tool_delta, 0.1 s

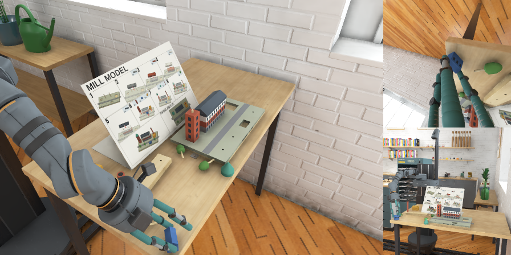R -41 605 364, 56 82 10, -80 57 -17, 54. Base. Camera 650, 0 61 79, 100 0 0

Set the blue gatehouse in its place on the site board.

R501501500500500500501 B500500500
